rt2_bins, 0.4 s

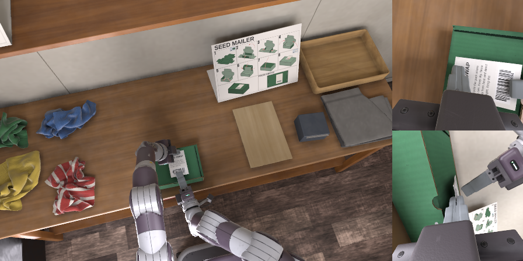R 495 62 93, 98 11 -13, 13 1 99, 0. L 594 55 105, 16 -48 -87, -98 4 -20, 0. Base. Camera 177 67 1390, 36 -9 -93, -24 -97 0

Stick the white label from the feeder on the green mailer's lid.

0 128 128 128 128 128 128 255 127 129 116 128 128 128 255 128 128 128
